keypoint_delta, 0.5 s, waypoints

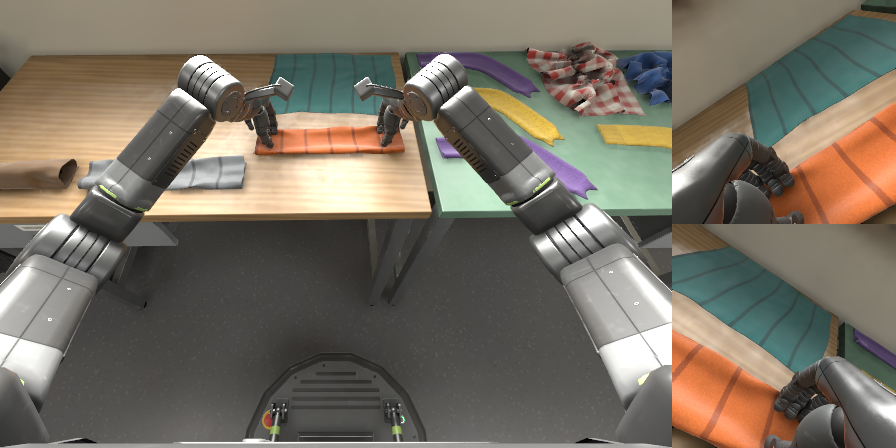R 107 473 505, -13 99 1, -1 -1 100, 23, tips 15 28 124, 21 66 125, 4 66 125, -12 67 122, -28 69 110. L -146 473 502, 13 99 1, 1 1 -100, 23, tips 15 -27 124, 22 -66 125, 5 -65 125, -12 -67 121, -28 -69 109. Base. Head 0 52. Camera 1271, 0 86 50, 100 0 0

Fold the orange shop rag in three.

R499501511501501495501501504t500500500m499504501r500500500l500500500 L499501511500500495500500504t500501500i499500500m499496501r499499500l500500500 B500500500 E499500
